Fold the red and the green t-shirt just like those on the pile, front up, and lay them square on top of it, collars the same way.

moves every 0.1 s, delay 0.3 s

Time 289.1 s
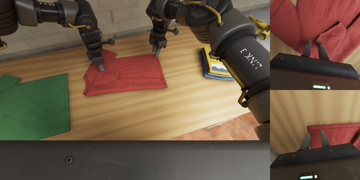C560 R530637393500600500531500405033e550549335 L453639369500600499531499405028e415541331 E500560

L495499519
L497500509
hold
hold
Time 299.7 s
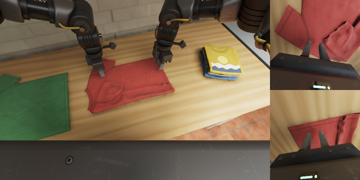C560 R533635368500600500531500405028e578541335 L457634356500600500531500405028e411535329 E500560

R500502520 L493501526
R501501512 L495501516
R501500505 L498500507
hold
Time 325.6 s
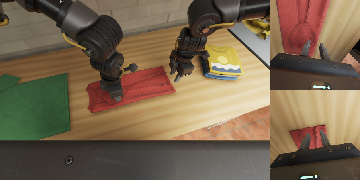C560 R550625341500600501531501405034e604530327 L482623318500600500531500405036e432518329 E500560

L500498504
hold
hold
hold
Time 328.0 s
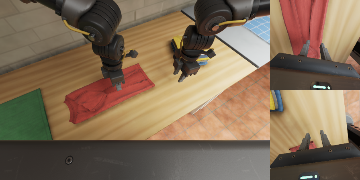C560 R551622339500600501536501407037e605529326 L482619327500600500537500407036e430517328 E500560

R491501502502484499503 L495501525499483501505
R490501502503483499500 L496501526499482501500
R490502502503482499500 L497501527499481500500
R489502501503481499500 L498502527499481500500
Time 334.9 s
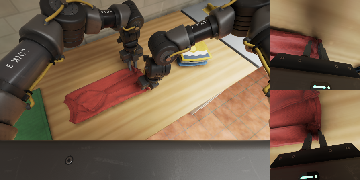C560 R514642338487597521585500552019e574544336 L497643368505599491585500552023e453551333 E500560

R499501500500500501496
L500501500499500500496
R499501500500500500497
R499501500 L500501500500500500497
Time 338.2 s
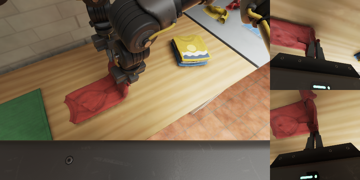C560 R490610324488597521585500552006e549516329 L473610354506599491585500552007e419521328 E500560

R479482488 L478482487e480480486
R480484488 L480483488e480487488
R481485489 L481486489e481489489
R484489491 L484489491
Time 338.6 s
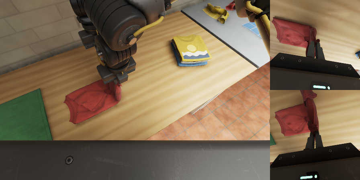C560 R482602320488597521585500552006e542511324 L464602349506599491586500552007e410513323 E500560

R488491493 L487491493
R492494495 L492494495
R495496497 L495496497
hold
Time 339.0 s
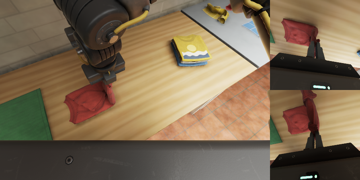C560 R475597315488597521585500552006e536507321 L457597345506599491586500552007e403510318 E500560

hold
hold
hold
hold
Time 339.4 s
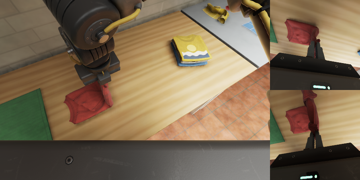C560 R473595314488597521585500552006e535507320 L455596344506599491586500552007e402509318 E500560

hold
L501500500
R501500500 L502500500 B500500501
R502500500 B500500503
L502499501 B500500505
R502500500500501500500 L502499501500501500500 B500500508
R502500501 L503500501 B500500509
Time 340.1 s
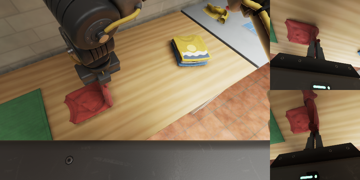C560 R473595314488597521585500552006e535507320 L456596344505599491586500552007e402509318 E500560

R504500501500501500500 L505500501500501500500 B500500511
R506500501500502500500 L507500502500502500500 B500500512
R507500502 L509500503 B500500514
R508499502500502500500 L510500504500502500500 B500500515
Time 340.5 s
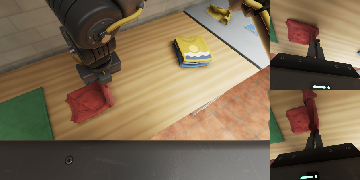C560 R474595315488597521586500551006e536507321 L457596345505599491586500551007e403509318 E500560

R509499502500503500500 L512500504500503500500 B500500517
R510500502500503500500 L513500504500503500500 B500500519
R510500502500503500500 L514500504500503500500 B500500520
R511500503500503500500 L515500504500503500500 B500500521
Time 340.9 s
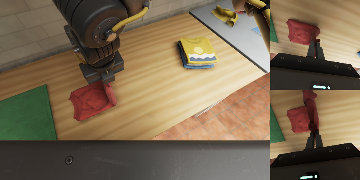C560 R477595315488597521587500549006e538507321 L460596346505599491587500549007e407509319 E500560

R513500503500504500500 L517500504500504500500 B500500522
R514500503500504500500e510496501 L519500504500504500500 B500500523
R515500502500504500500 L520499505501504500500 B500500523
R515499503500505500500 L520499505501505500500 B500500524
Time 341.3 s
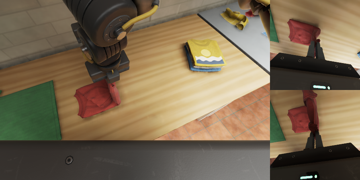C560 R481595317489597522589500545006e541507323 L466596348505599490590500545007e413509321 E500560

R516500502500505500500 L521500504500505500500 B500500525
R516500502500505500500 L521500504500505500500 B500500525
R517500502500505499500 L522500504500505500500 B500500526
R517500502500505499500 L522499504500505500500 B500500525
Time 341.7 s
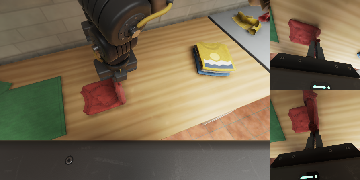C560 R487595318490597522592501539006e546505324 L474596350504599491592500538007e421509323 E500560

R517500501500505500500 L523500503500505500500 B500500525
R517500501500505500500 L524500502500505500500 B500500526
R517500501500505500500 L524500502500505500500 B500500526
R517499500500505500500 L523500502500505500500 B500500525
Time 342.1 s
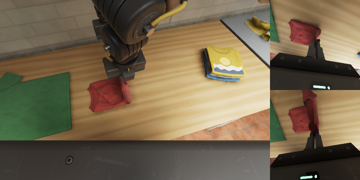C560 R494596319492597523595500532006e550505325 L483596352503599490595500532007e431509325 E500560

R517499500500505500500 L523500502500505500500e525498498 B500500524
R517500500500505500500 L523500501500505500500 B500500524
R517500499500505500500 L522499500501505500500 B500500523
R516500499500505500500 L522500500501504500500 B500500522
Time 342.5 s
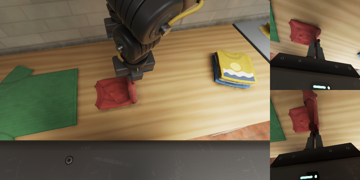C560 R500595319493597524597500525006e556505325 L492596353502599490597500525007e441510325 E500560

R515500499500504499500 L521500500500504500500 B500500521
R515500499500504499500 L520500500500504500500 B500500520
R515500499500504500500 L519500500500504500500 B500500518
R514500498500504500500 L519500499500504500500 B500500517
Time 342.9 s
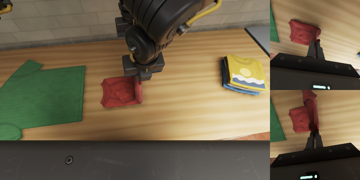C560 R507596319495597524598500519006e561504326 L501596353502599490598500519007e450510324 E500560

R513500498500504500500 L518500499500504500500 B500500516
R512500498500504500500 L516499499500504500500 B500500514
R510499499500503500500 L514499499500503500500 B500500512
R510499498500503500500 L514500498500503500500 B500500511
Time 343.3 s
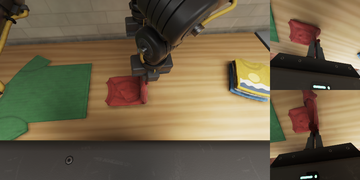C560 R513596319497597524599500513006e565504325 L509596353501599490599500513007e459511323 E500560

R509500498 L512500499 B500500509
R508500498500502500500 L510500498500502500500 B500500508
R506500499500502500500e504497497 L508500499500502500500 B500500506
R505500499500502500500e503496497 L507500499500502500500 B500500504
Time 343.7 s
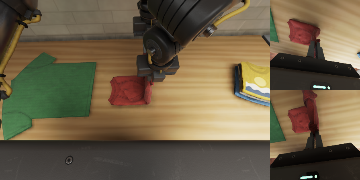C560 R517595318497597524600500509006e568503325 L515596353501599489600500508007e465511322 E500560

R504500499 L506500499500502500500
R504499499500501500500 L505499499
R503500499 L504500499
R502500500500501500500 L503500499
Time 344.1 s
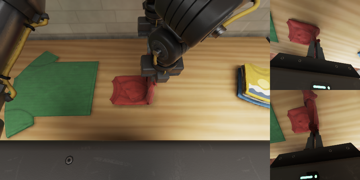C560 R520595318498597525600500506006e570502324 L518595352500599489600500506007e469512321 E500560

hold
hold
hold
hold
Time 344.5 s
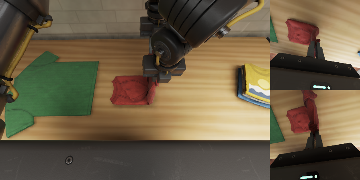C560 R521595318498597525600501505006e571502324 L519596352500599489600500505007e470512320 E500560

R498500500 L498500500
R495501500e495494497 L496501500
R491502499e490492496 L491501500
R487502499500500501500e487493496 L487502499
R482503499e484498500 L482503499
R478505500500500502500e480503502 L478506500500501500500
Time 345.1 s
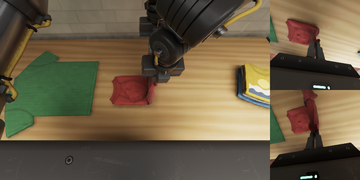C560 R519596318498597524600501505006e568500323 L518596352500599489600500505007e468512321 E500560

R474508500500501502500e477507503 L474508500
R472510500500501502500 L472510500
R472511500500500502500 L472511499
R472512499500500503500 L473512499
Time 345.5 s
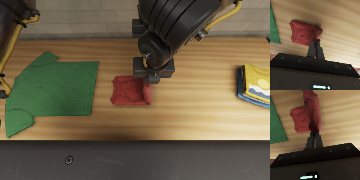C560 R511598317496597524600503504006e561501323 L510598352500599490600500504007e459511324 E500560

R474514499500500503500 L474513499
R475516499500500503500 L474515500500501501500
R475517500500500504500 L475517500500500502500
R475519500500500504500 L476520500500500502500
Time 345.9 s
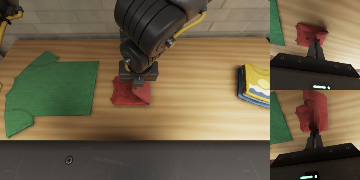C560 R500603317493597524600506504006e551506325 L499603351500599489600500504007e448513326 E500560

R476520500500500504500 L476521500500500502500
R477522499500500504500 L476522500500500502500
R477523499500500504500 L477522499500500502500
R478523500500500503500 L478523499500500502500
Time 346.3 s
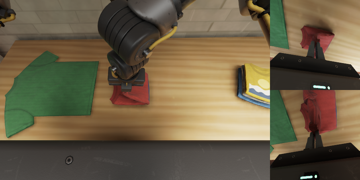C560 R490610317489597524599510504006e544514326 L489610351498599489600502504007e441517328 E500560

R479522500500500503500 L479523499500500502500
R479522499500500503500 L479523500500500502500
R480523499501500503500 L480523500
R480524499501500503500 L480523499500500501500e491512503
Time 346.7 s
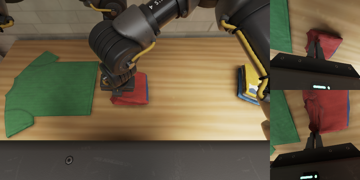C560 R481619317485596523599515504006e537523327 L480620351496599489600505504007e435522330 E500560

R481524500500500503500 L481523499500500501500
R482524499500500503500 L481524500500500502500
R484522499500500503500 L483523500
R486519499500499503500 L486520500
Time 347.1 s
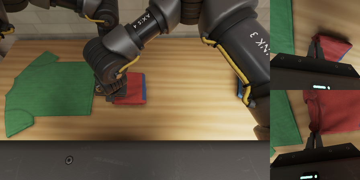C560 R473629316481595524598518504006e531533327 L472629351494599489600506504007e431527331 E500560

R489516500e497523501 L489516499500500501500
R492513500500500502500e498520501 L491513499
R495509500e499515501 L494508500
R497505500 L497505500
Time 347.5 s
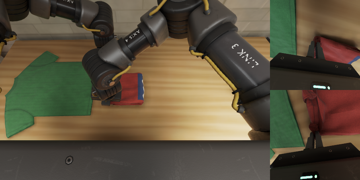C560 R467637316478595523598521504006e528541327 L466637350493599489600508504007e428533332 E500560

hold
R499501499
hold
L500500500
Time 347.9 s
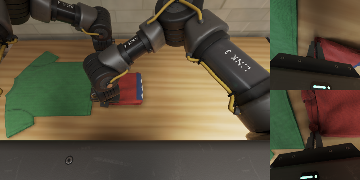C560 R465640316477595523597523504006e527545327 L464640350492599489600508504007e427535332 E500560

hold
R500500500500500500507
L499500500
R499500500500500501510 L498500500500500500505
R497499500500500501505 L497500500
R496498500500500501505 L497500500500500500507
R496498500500500501503 L496499499
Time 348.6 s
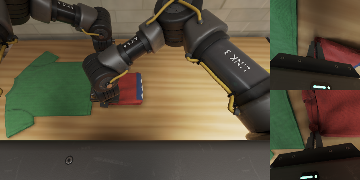C560 R465640316477595523597522504014e527545327 L464640350492599489600508504007e427535332 E500560

R497498500500500501514 L496499499500500500508
R497498500500500501500 L496499499
R496498500500500501512 L497499500500500500504
R496498500500500501500 L497499500
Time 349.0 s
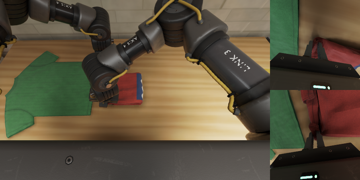C560 R464639316476594523597524504018e527545327 L463640350492599489600508504025e425534332 E500560

R497499500500500501500 L497500499e497504500
R498499500500500501500 L497500499
R498500500500500502500 L498500499500500501500
R496500500500500503500 L497500500
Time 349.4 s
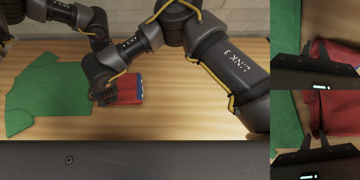C560 R463639316475594523597525504030e527545327 L461640350492599489600508504030e424534332 E500560

R495501500500500504500 L495501499500500502500
R493500501500500504500 L493501499500500503500
R492500501500500505500 L492501499500500503500
R490499501500500505500 L490501500500500503500
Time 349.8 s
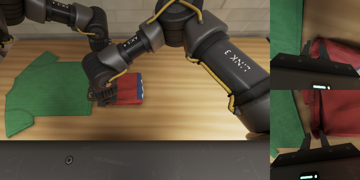C560 R461639316472593523596528504030e528546327 L460640350491599489599509504030e423535332 E500560

R489500500500500505500 L488500499500500503500e496504500
R488500500500500505500 L487500499500500503500e491503499
R487500500500500505500 L486500499500500503500e490504499
R488499500500500505500 L487500500e492502499
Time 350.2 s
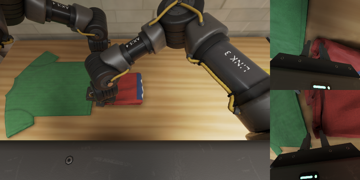C560 R458639316466591523594534504030e529548328 L456640349487599489599514504030e423535332 E500560

R488498499500500505500 L488499500500500503500e497502500
R491499499500500505500 L490500499500500503500e500500500
R493500500500500504500 L492500499500500503500e501500500
R496499500500500503500 L495498500500500502500
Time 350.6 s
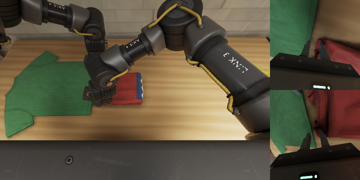C560 R453638316460589523591540504030e529550328 L451640349484598489599517504030e420536331 E500560

R498496500500500501503 L498495500500500501503
R500492500500500499500 L500491500500500499500
R501489500500500498504 L501486499500500499504
R501486499500500498500 L501483500500500499500
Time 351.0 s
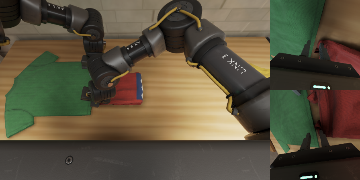C560 R450638316456587523589545503030e530551328 L448639349480597489598520504030e420535331 E500560

R501485499500500497500 L502482500500500499500
R503486500500500496500 L504484500500500498500
R506488500500500495505 L506486500500500497505
R512489500500500494500 L512488500500500497500
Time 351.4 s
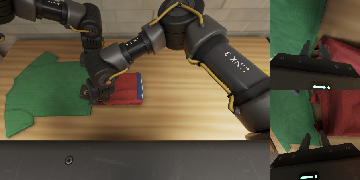C560 R451633316458588523590543503034e529547328 L449634349482598489598519504034e418531330 E500560

R519489500500500492500 L520489501500500496503
R528489501500500491500 L529489501500500496500
R533490501500500491505 L534490501500500496500
R536492500500500491500e509480501 L538492501500500496500
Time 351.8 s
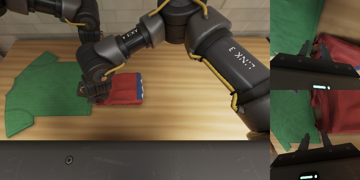C560 R454629316464591523593536504039e528540327 L452629349485598489599515504042e418528330 E500560

R537494500500500491500 L538494501500500496504
R536496500500500491500 L536496500500500497500
R533498501500500491503 L533498500500500497500
R531499501500500492500 L531500501500500497500
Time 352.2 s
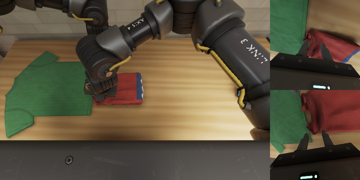C560 R467625316476594523597524504044e532533328 L466625350491599489599509504046e426528331 E500560

R530500501500500493500 L530500501500500497500
R530500501500500493500 L530500500500500497500e521500500
R529500500500500493500 L530500501500500497504
R529500500500500493500e505489499 L528500501501500497500
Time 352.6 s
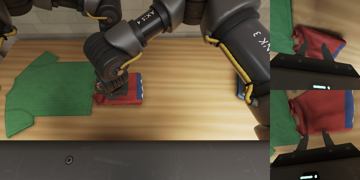C560 R480624317486596524599513504047e536530329 L479624350495599489600505504046e434529332 E500560

R526500500501500494503e501482496 L526499500501500497500
R520500500500500495500e501483496 L520499500
R513500500 L514500500
R507500501500500498500 L507500500500500499500
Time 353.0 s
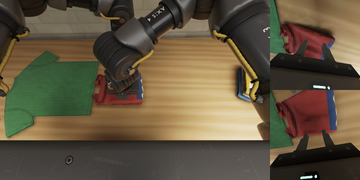C560 R491624317495597524600504504047e538526329 L490624351499599489600502504050e442530332 E500560

R503500500
L500500500
hold
L500500500
